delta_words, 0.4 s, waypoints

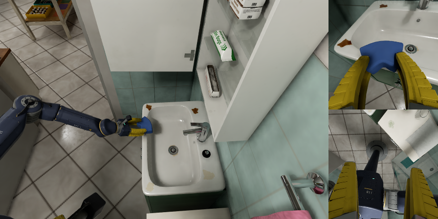R -162 430 -14, 0 100 0, 66 0 -75, 110. L -133 984 617, 76 53 37, 43 0 -90, 60. Camera 1851, 0 79 61, 100 0 0

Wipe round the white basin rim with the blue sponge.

R right 0 L left 2 away 98 ccw 15 close 1
